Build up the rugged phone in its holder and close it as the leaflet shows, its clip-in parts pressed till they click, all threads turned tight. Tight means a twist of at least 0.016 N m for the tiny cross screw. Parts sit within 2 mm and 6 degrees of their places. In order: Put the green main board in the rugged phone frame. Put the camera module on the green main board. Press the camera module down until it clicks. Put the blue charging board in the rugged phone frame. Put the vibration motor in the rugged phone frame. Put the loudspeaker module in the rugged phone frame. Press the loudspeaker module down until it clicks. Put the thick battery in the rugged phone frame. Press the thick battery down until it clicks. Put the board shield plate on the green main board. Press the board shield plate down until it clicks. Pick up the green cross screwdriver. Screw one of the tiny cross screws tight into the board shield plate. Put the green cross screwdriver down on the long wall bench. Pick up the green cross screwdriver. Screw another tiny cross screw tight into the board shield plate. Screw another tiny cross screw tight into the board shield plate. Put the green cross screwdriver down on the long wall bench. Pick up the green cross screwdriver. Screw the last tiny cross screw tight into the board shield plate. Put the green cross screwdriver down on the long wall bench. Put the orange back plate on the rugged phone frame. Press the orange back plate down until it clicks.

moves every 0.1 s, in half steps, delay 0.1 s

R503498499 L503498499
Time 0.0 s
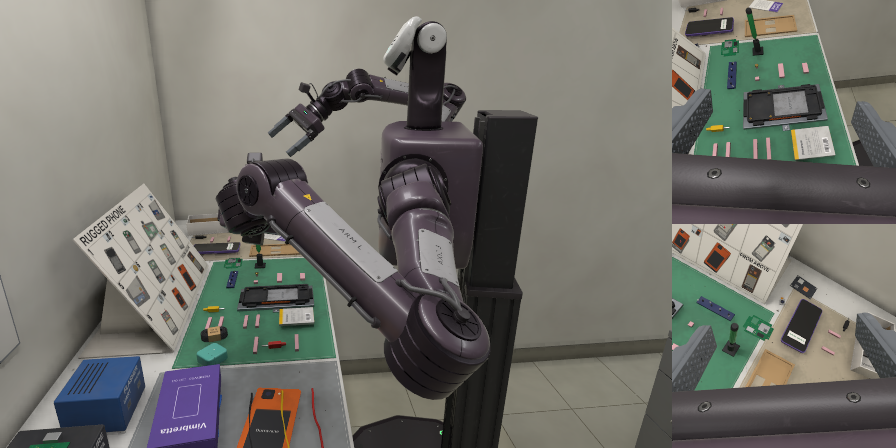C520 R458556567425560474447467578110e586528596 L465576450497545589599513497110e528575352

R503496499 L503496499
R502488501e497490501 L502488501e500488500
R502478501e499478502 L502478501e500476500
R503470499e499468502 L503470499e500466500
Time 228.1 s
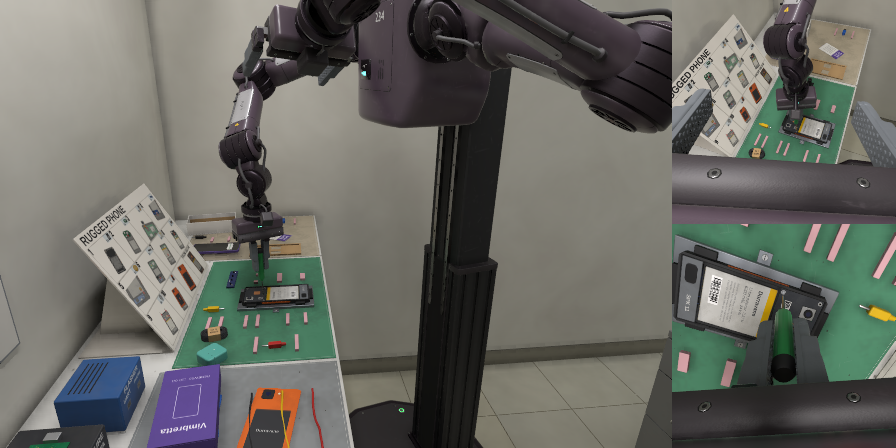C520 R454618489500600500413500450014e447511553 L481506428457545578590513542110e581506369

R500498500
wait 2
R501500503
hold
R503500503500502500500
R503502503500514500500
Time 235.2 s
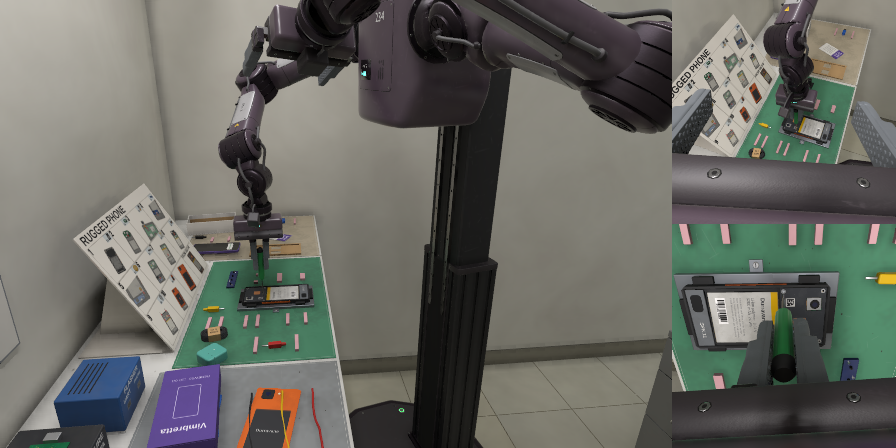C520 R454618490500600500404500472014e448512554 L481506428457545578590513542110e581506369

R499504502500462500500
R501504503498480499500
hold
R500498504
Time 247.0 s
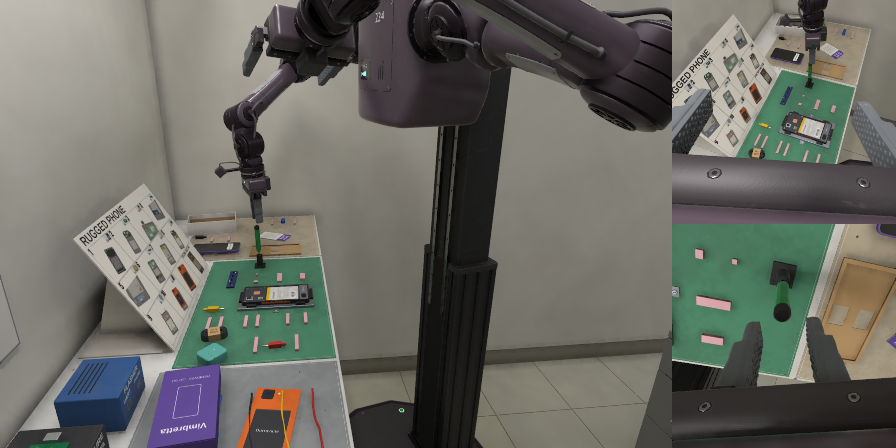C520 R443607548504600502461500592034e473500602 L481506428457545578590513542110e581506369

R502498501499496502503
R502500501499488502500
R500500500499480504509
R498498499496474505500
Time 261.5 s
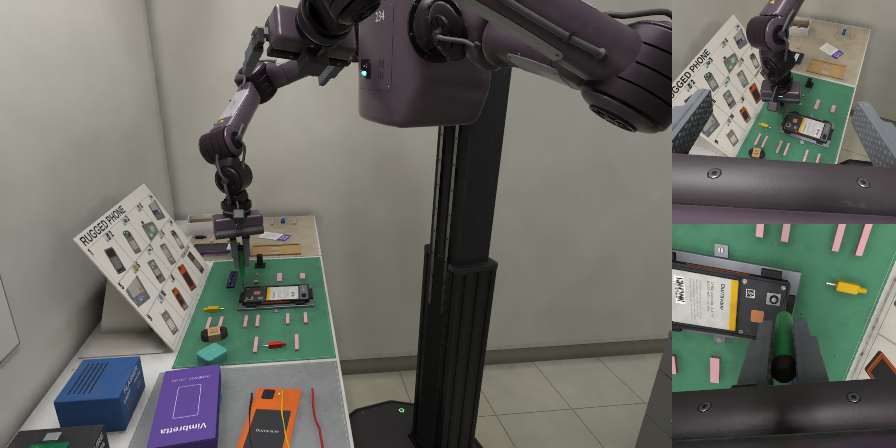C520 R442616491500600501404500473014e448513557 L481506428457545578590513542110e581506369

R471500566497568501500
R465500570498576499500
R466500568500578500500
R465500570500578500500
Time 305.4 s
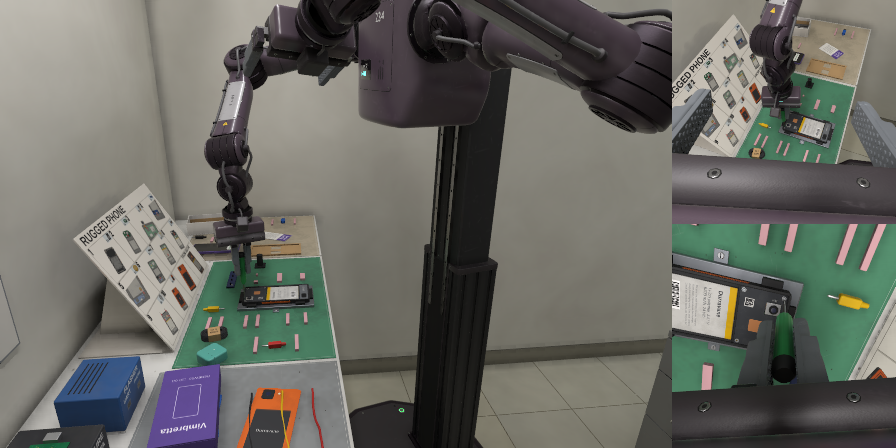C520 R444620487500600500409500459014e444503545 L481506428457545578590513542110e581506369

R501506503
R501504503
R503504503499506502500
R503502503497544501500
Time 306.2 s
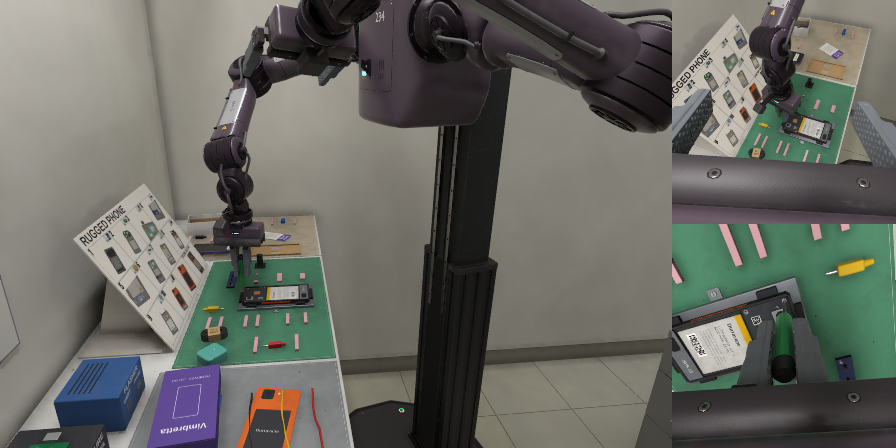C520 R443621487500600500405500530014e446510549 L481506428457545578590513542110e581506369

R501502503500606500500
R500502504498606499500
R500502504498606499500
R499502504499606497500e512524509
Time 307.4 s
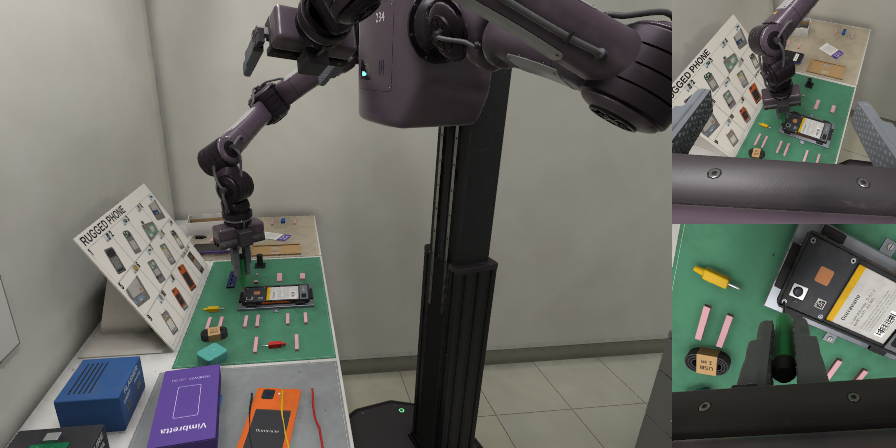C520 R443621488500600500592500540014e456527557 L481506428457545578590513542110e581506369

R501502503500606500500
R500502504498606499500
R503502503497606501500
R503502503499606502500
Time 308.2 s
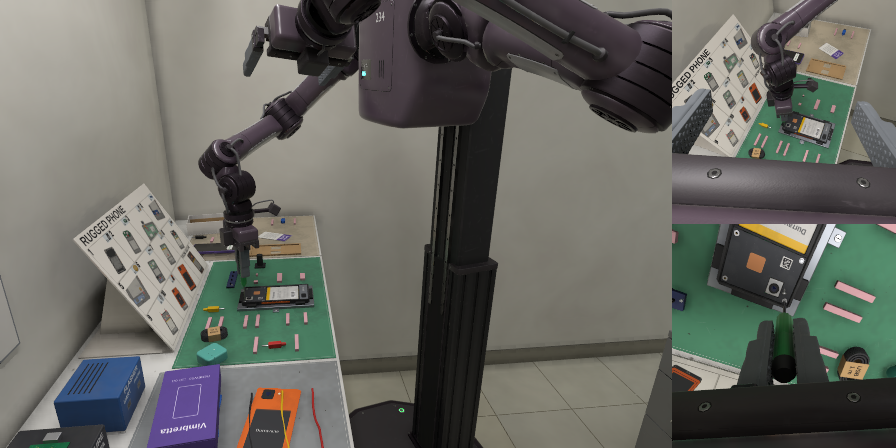C520 R444621488500600500539500408014e464537558 L481506428457545578590513542110e581506369

R500486504498514499500e487488500
R499488504500460500500e475474499
R497494501500418500500e476474495
R499496502500402500500
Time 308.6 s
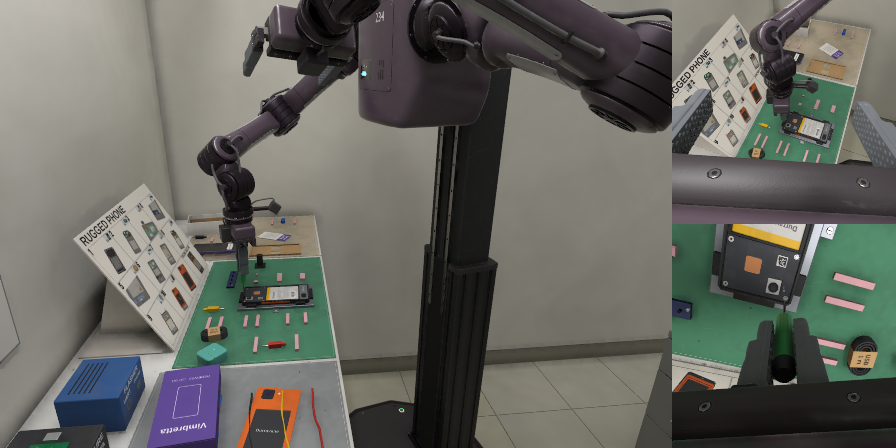C520 R443620488500600500551500414014e462534559 L481506428457545578590513542110e581506369

R500496504499400502500
R500496504499400502500
R499498502500400500500
R500498500500400500500
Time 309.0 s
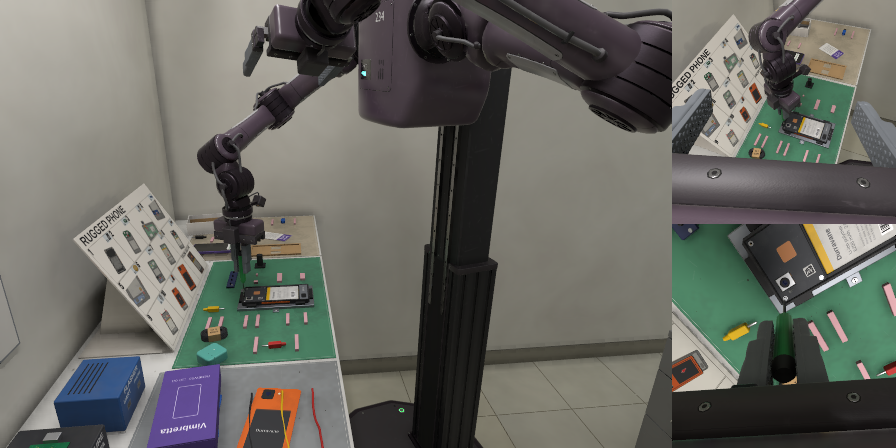C520 R443619488500600499599500484014e457529558 L481506428457545578590513542110e581506369

R500496500500400500500e480474490
R499496502499400502500
R500496500499398502500
R502498501500398500500
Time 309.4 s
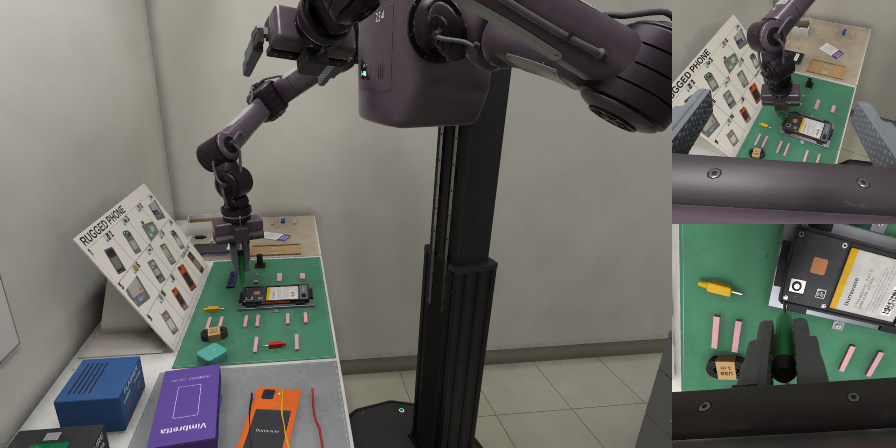C520 R443619488500600500581500558014e454523557 L481506428457545578590513542110e581506369

R500496500500400500500
R501498503499400502500
R502498501499400502500e483472487
R500496500500400500500e486478486
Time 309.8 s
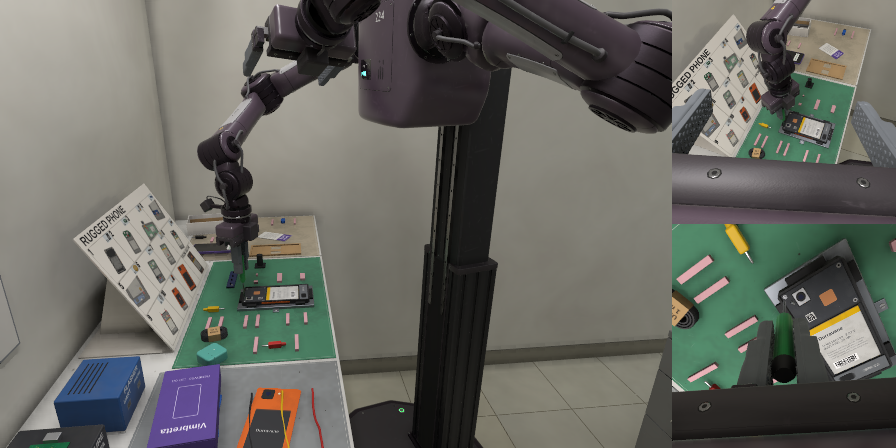C520 R443619488500600500527500596014e451520556 L481506428457545578590513542110e581506369

R503496499500400500500
R504498501500398500500
R504496501499398502500
R504496501500400500500
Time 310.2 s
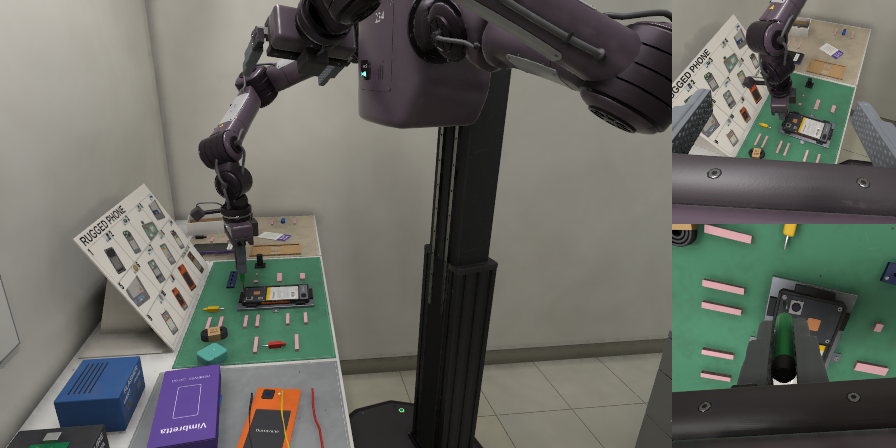C520 R443618487500600500442500582014e448513553 L481506428457545578590513542110e581506369

R504498501500400500500
R502498501500400500500
R501496503500400500500
R503496503500398500500
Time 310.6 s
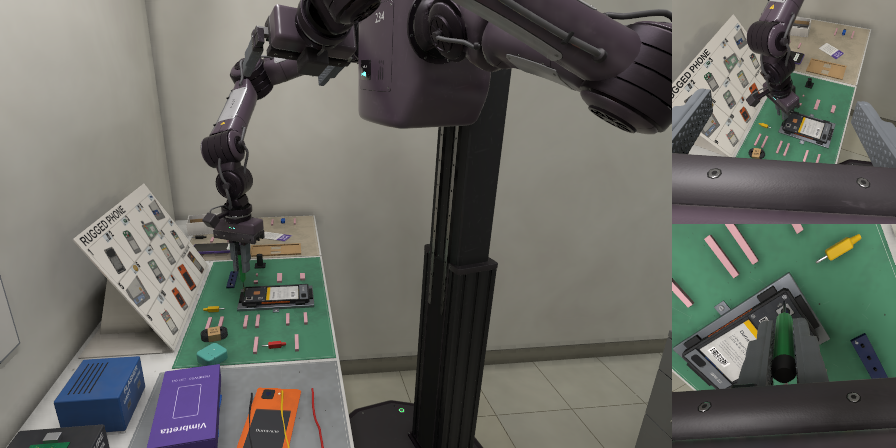C520 R443618487500600500402500518014e446508550 L481506428457545578590513542110e581506369

R503498503498404499500
R503502503500428500500
R503504503500454500500
R501504503500478500500
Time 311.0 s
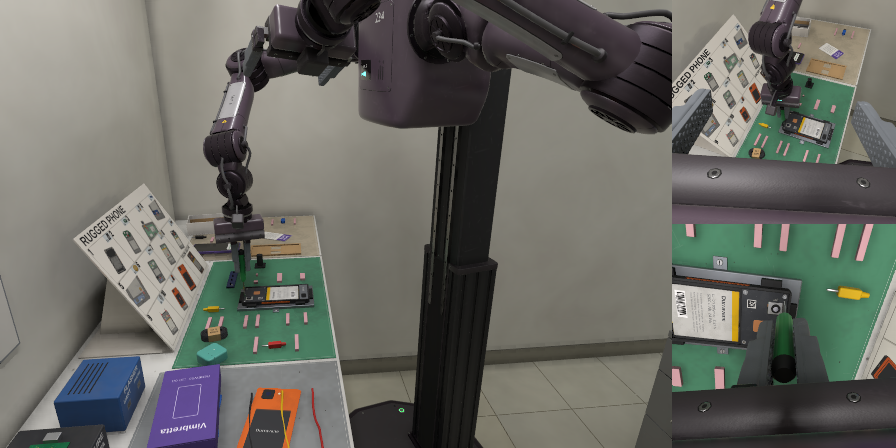C520 R444618487500600500407500463014e444504547 L481506428457545578590513542110e581506369

hold
hold
R503498503499500502500
hold
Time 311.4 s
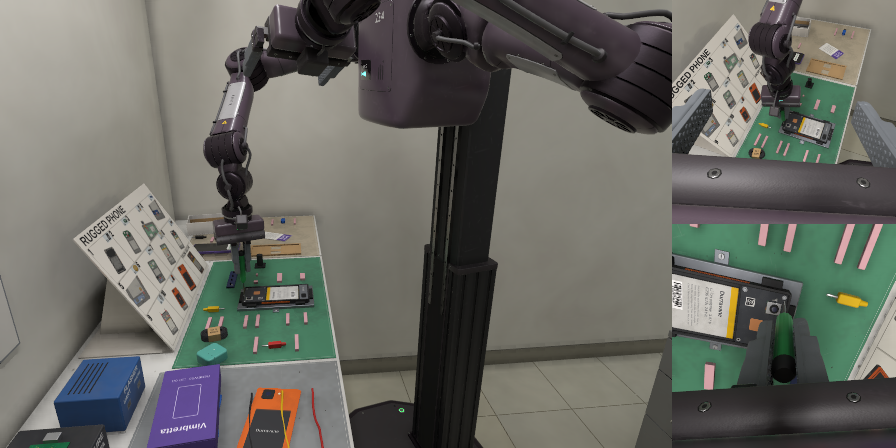C520 R444619487500600500408500460014e444504547 L481506428457545578590513542110e581506369

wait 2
R501500503
R500500504
R500500504
hold
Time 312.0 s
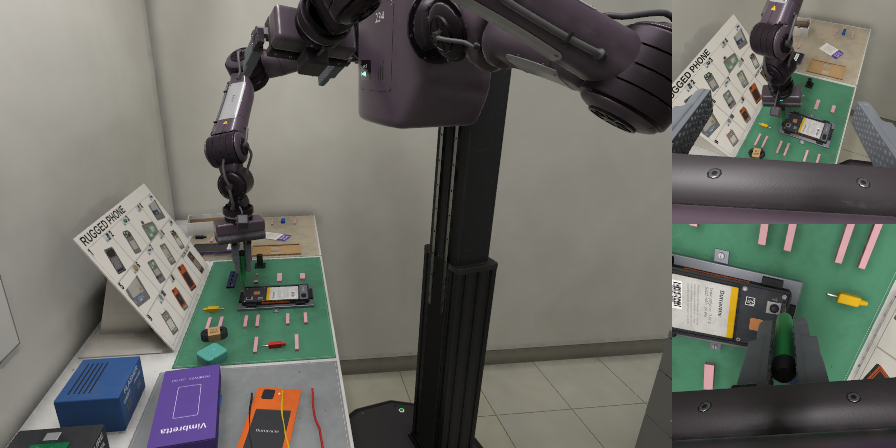C520 R444619487500600500408499460014e444504547 L481506428457545578590513542110e581506369

R501500503
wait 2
R502502501500494500500
R500506500501490498500
R500506500
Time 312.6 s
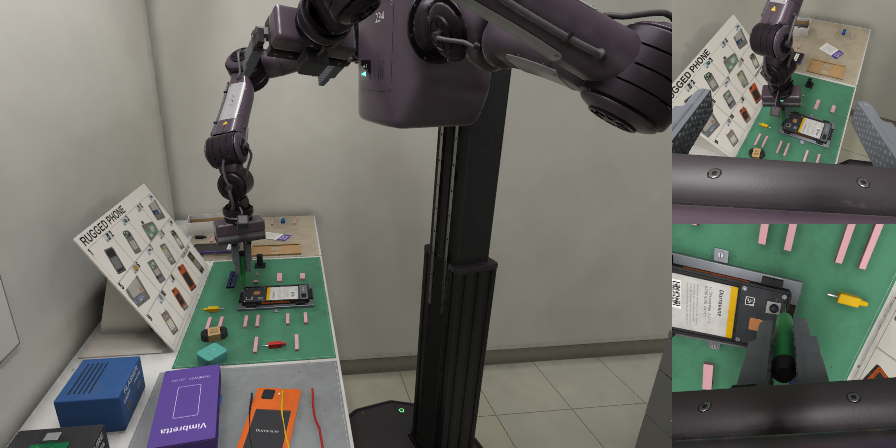C520 R444620487500600500410500457014e444504546 L481506428457545578590513542110e581506369

R502506501
R503506503
R501506503
R501504503
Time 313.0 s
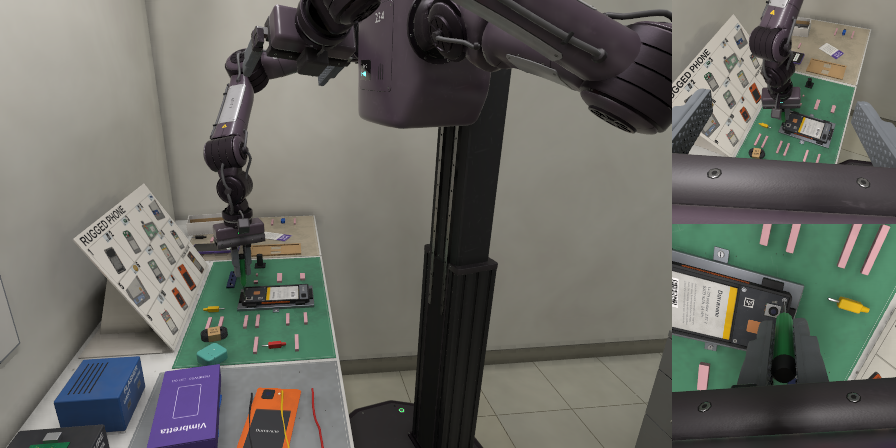C520 R444621487500600500410501456014e445505546 L481506428457545578590513542110e581506369

R503502503
hold
hold
R500504504498544499500
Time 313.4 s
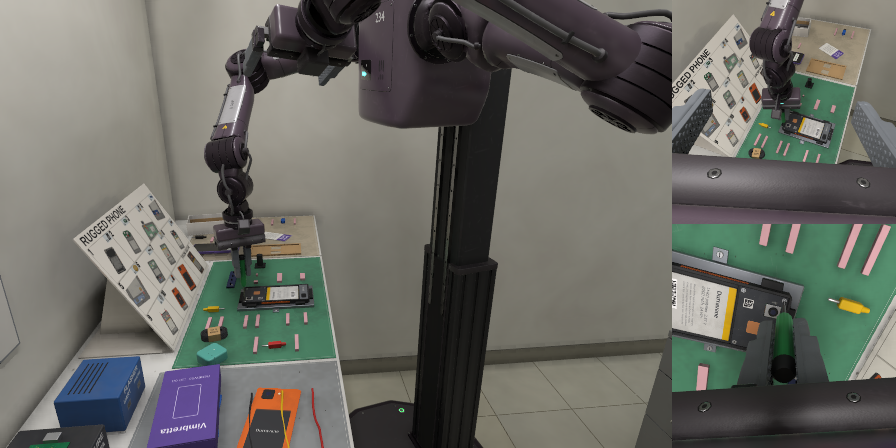C520 R444621487500600500410500456014e445505545 L481506428457545578590513542110e581506369

R501504503498588499500e508522514
R501504503500602500500
R501504503500602500500
R500504504498604499500
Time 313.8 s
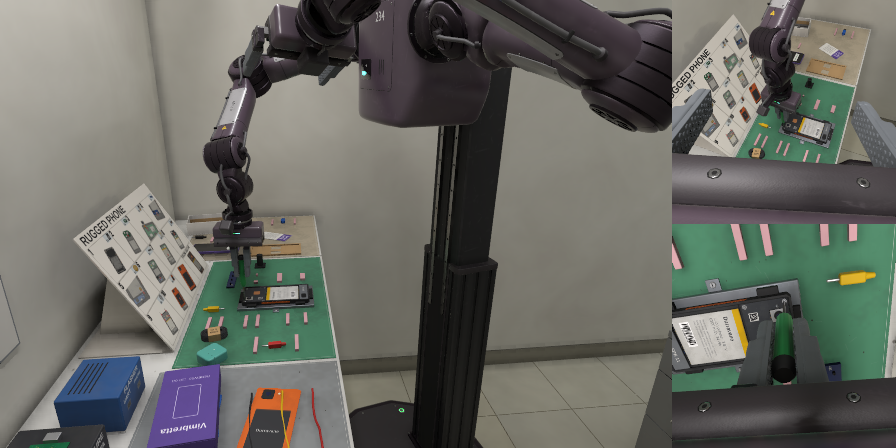C520 R443621487500600500401500517014e447511549 L481506428457545578590513542110e581506369

R500504504498600499500
R499504502501576498500
R501504503501550498500
R501504503500538500500
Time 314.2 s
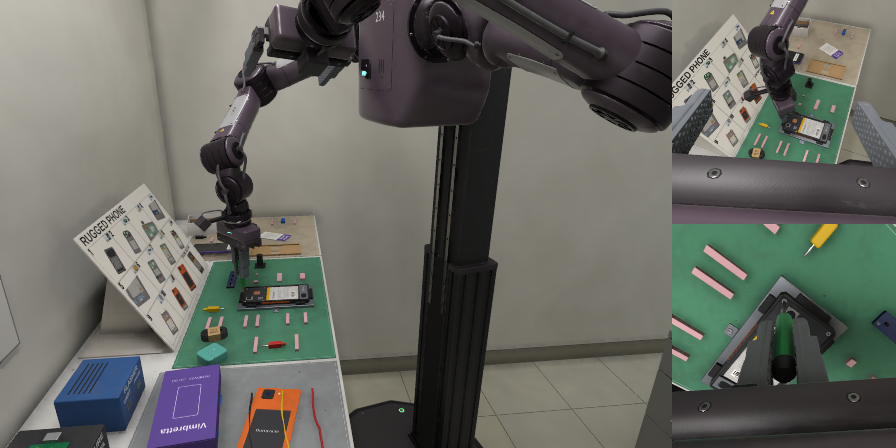C520 R443621487501600500431500572014e449515551 L481506428457545578590513542110e581506369

R502504505497536501500
R503504503497528501500
R503504503500518500500
R501504503501512498500
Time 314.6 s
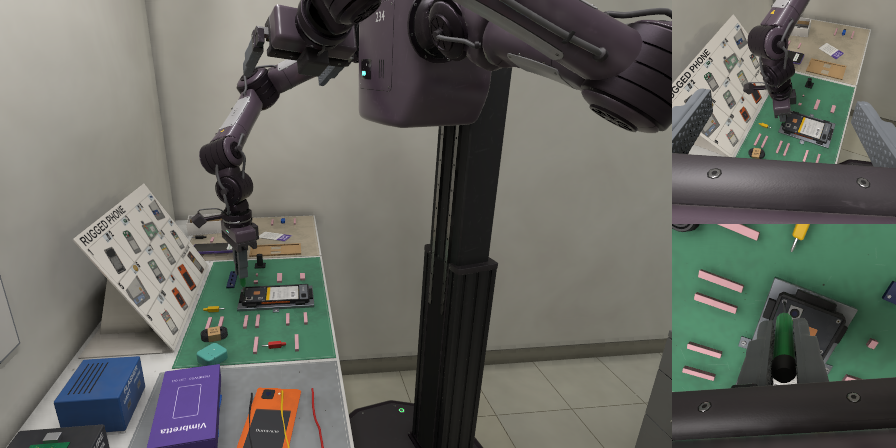C520 R443621487500600500449500586014e450517552 L481506428457545578590513542110e581506369

R503504503498512499500
R501504503500512500500
R501504503500514500500
R500504504498524499500
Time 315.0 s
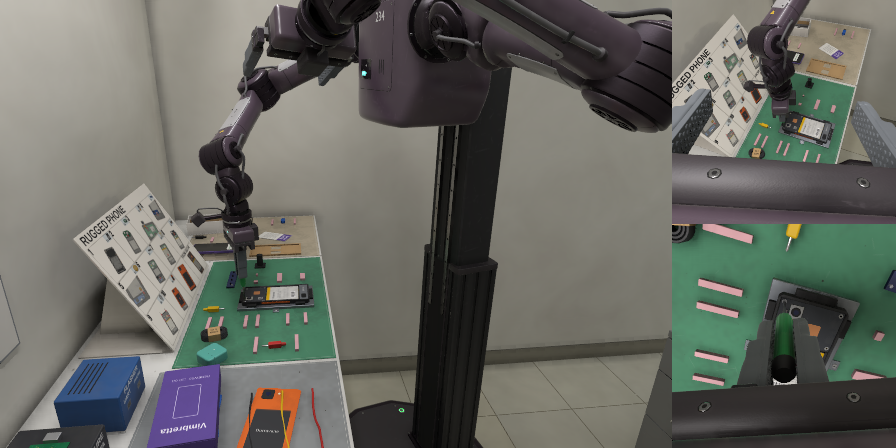C520 R443621487500600500457500590014e450518552 L481506428457545578590513542110e581506369

R500504504498530499500
R501504503500526500500
R501504503500518500500
R503504503499514502500
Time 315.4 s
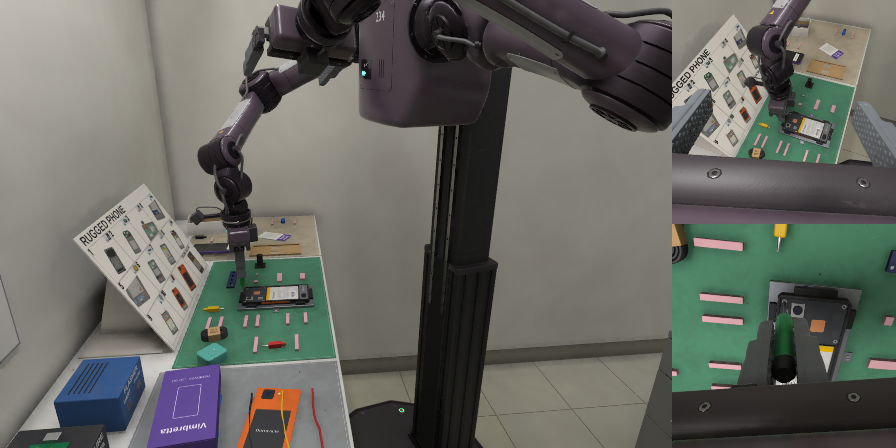C520 R443621487500600500473500596014e451519553 L481506428457545578590513542110e581506369

R503504503499512502500
R501498503500498500500
hold
hold
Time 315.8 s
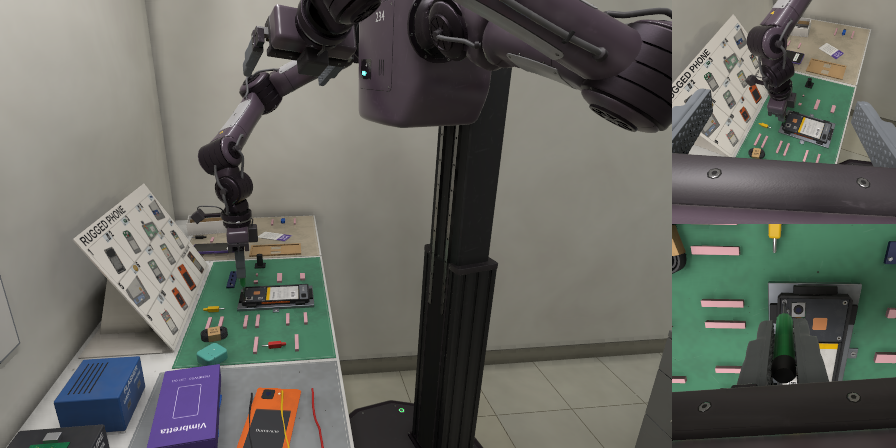C520 R443621487500600500477500597014e451519553 L481506428457545578590513542110e581506369

hold
hold
R502494501500496500500
R502490501498492499500
R501482503
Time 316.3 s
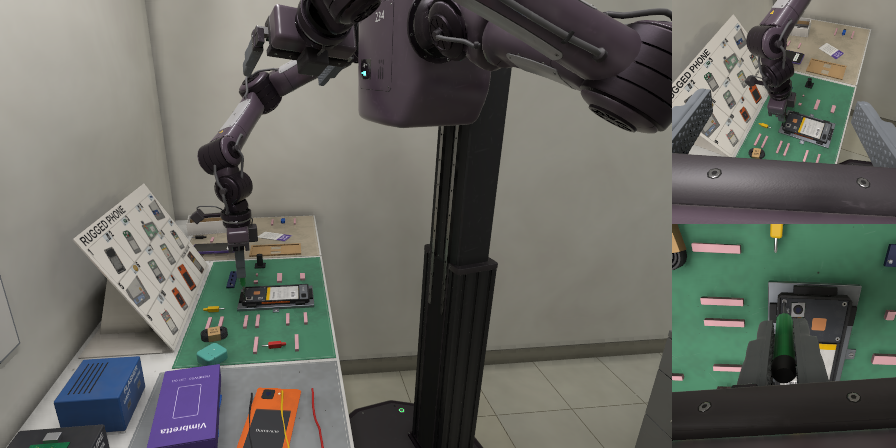C520 R443621487500600500475500597014e450518554 L481506428457545578590513542110e581506369

R501480503500498500500
R501486503
hold
R501502503
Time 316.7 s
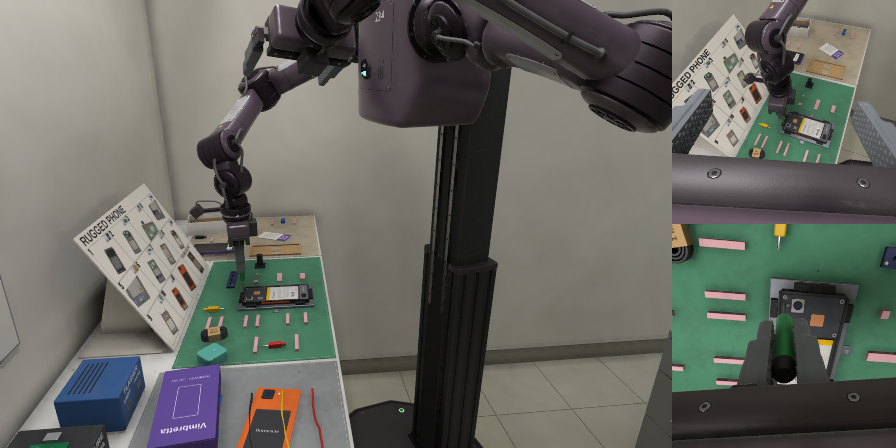C520 R443618487500600500473500596014e450517554 L481506428457545578590513542110e581506369

R501506503
hold
hold
R502500501
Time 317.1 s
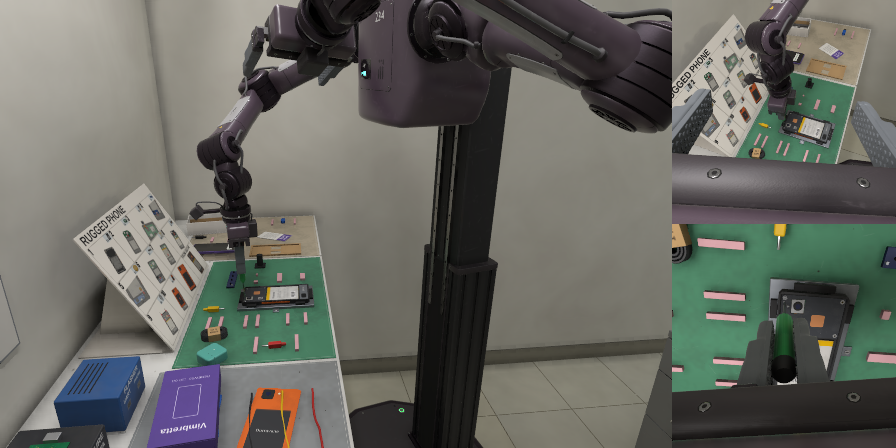C520 R443619487500600500473500596014e450518554 L481506428457545578590513542110e581506369

hold
R501500503500498500500
R500502504500490500500
R501506503499482502500
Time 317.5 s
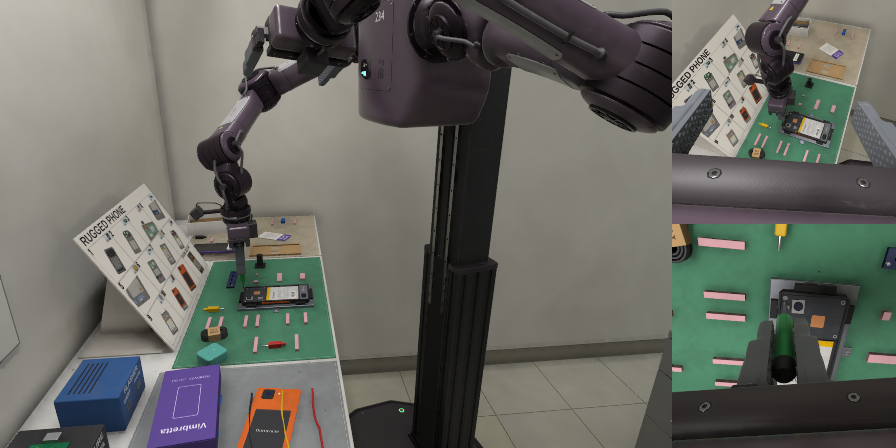C520 R443619487500600500470500595014e450518554 L481506428457545578590513542110e581506369

R501508503499486502500
R501506503
R501506503
R501506503
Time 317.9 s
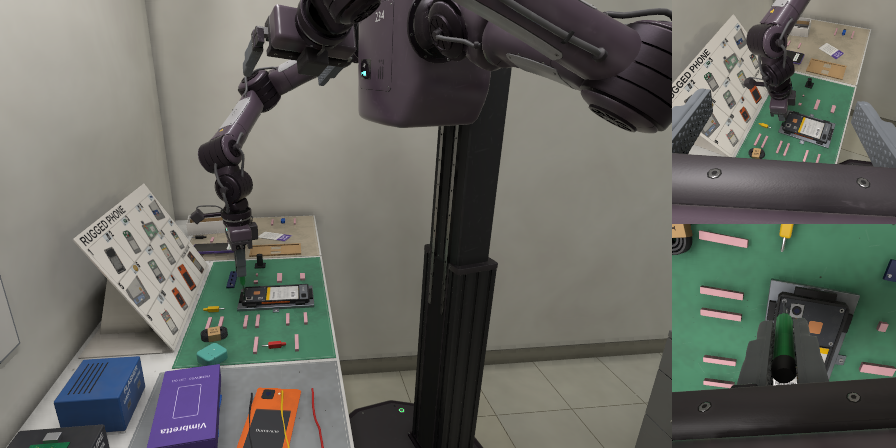C520 R443621487500600500464500593014e450518553 L481506428457545578590513542110e581506369

R503504503
R503504503
hold
hold
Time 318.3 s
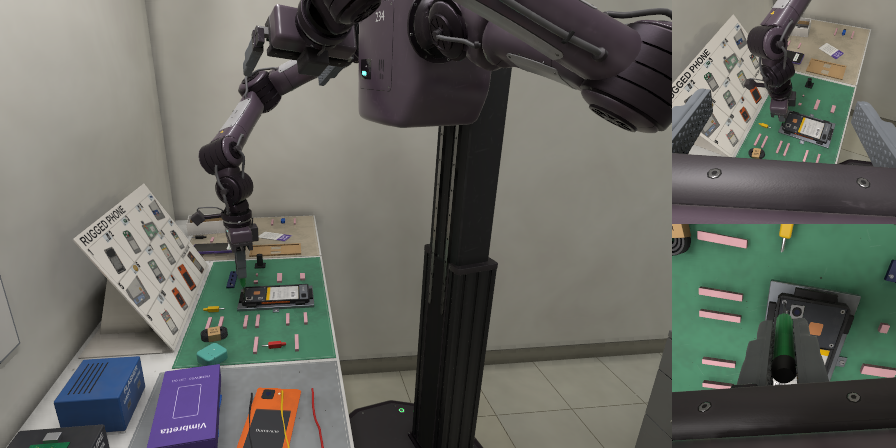C520 R443621487499600500464500593014e450518553 L481506428457545578590513542110e581506369

R500502504499514497500
R500504504499530497500
R502504505500536500500
R502504505500538500500
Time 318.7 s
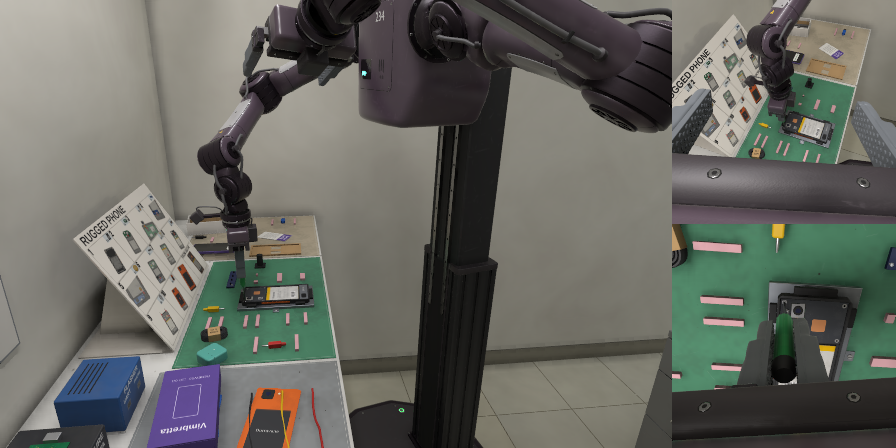C520 R442621487500600500481500598014e451520554 L481506428457545578590513542110e581506369

R503504503500538500500
R501498503500492500500
hold
hold
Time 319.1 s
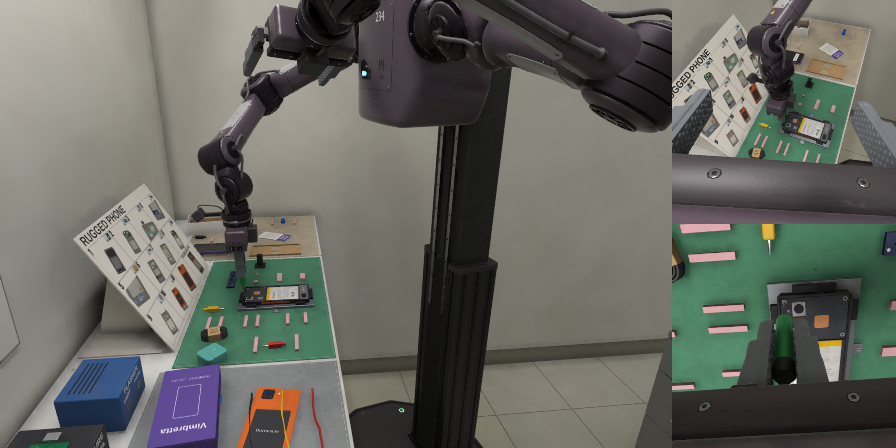C520 R442621488500600500484500599014e451520554 L481506428457545578590513542110e581506369

hold
hold
R504494501499496502500
R502488501500494500500
R499482502500496500500
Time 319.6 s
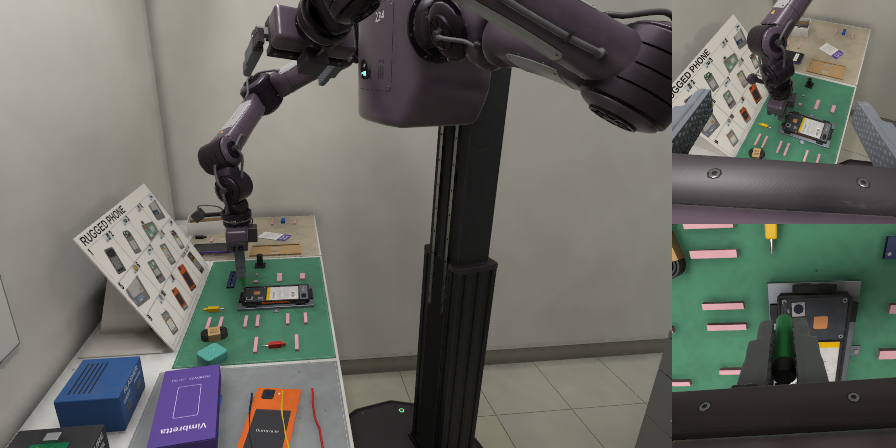C520 R443621487500600500482500598014e451519554 L481506428457545578590513542110e581506369

R501480503
R501486503
R501496503
R503504503
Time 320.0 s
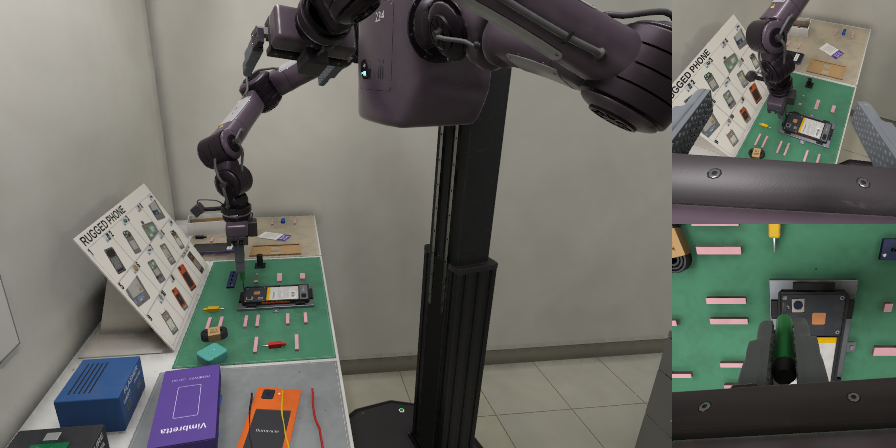C520 R442618487500600500481500598014e451518555 L481506428457545578590513542110e581506369

R503506503
R501504503
hold
hold
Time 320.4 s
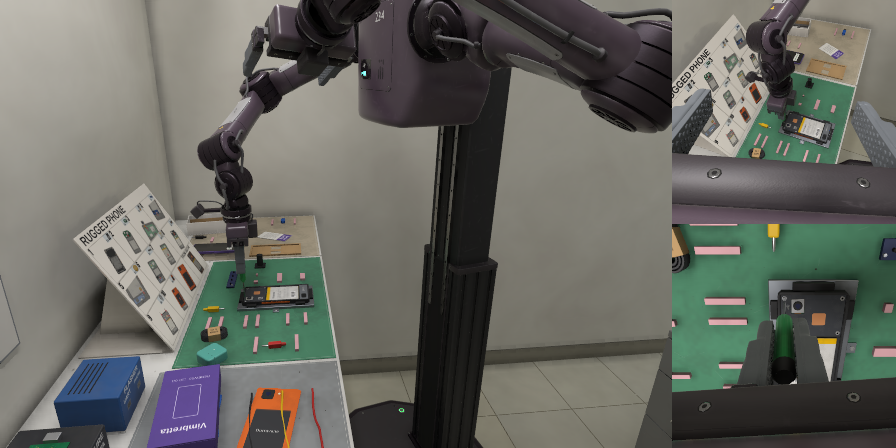C520 R443619487500600500481500598014e451519555 L481506428457545578590513542110e581506369

hold
R502498501500456500500
R503498499500412500500
R503498499500398500500
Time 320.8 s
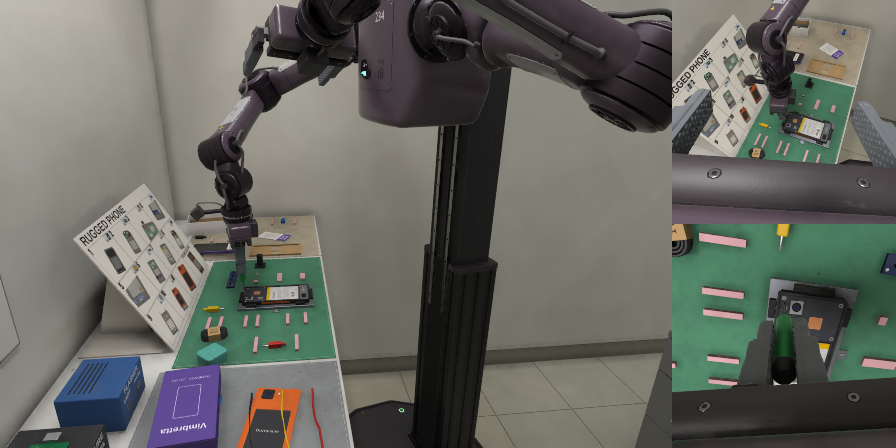C520 R443619487500600500450500587014e450517554 L481506428457545578590513542110e581506369

R504498500500398500500
R504498500500398500500
R504498501500398500500
R504498501500398500500e486468480
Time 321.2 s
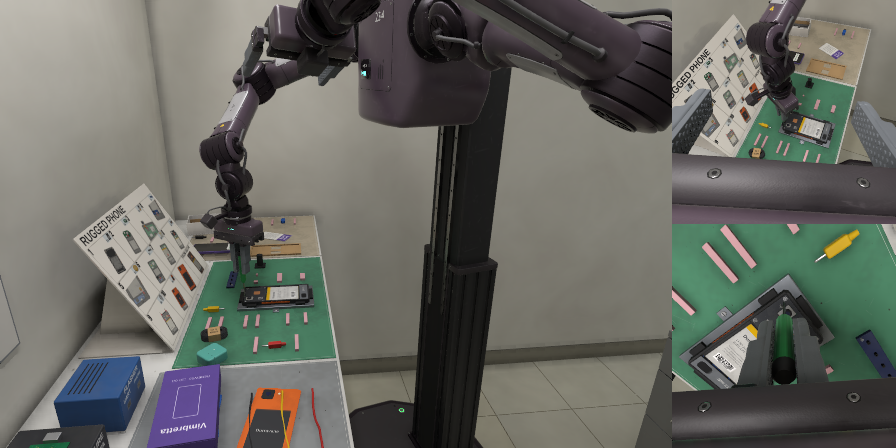C520 R443619487500600500406500534014e448513551 L481506428457545578590513542110e581506369

R506500502500406500500
R506500507500442500500
R509500510
hold
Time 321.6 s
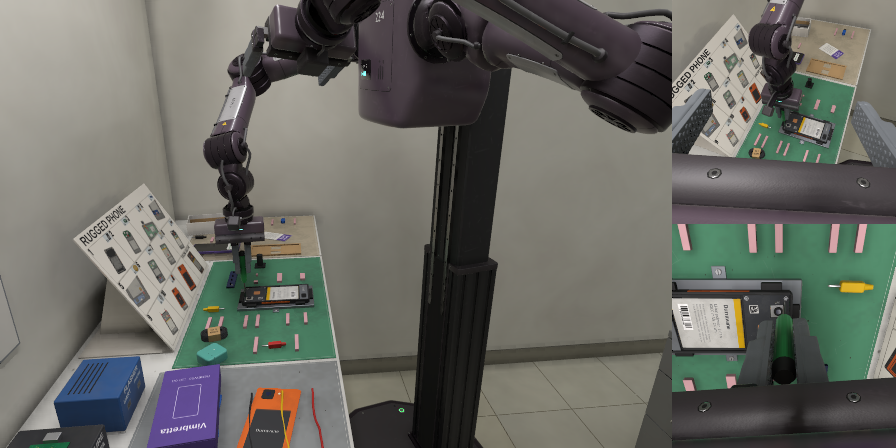C520 R445619487500600500402500480014e445507549 L481506428457545578590513542110e581506369

R503502503500500500500
R501504503
R501506503
R501506503
